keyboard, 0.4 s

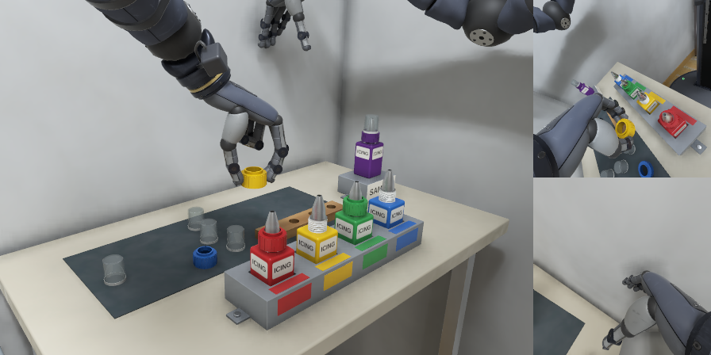R 35 60 957, 0 100 0, -70 0 72, 96, tips 15 -12 123, 21 106 124, 4 106 125, -13 107 122, -28 104 102. L -17 217 613, -1 100 0, -90 -1 -44, 30, tips 15 -23 124, 24 -68 125, 6 -69 125, -10 -42 57, -22 -41 51. Camera 374, 0 34 94, 100 0 0

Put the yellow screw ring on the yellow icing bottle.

L> d75 r1 s18 e9 x15
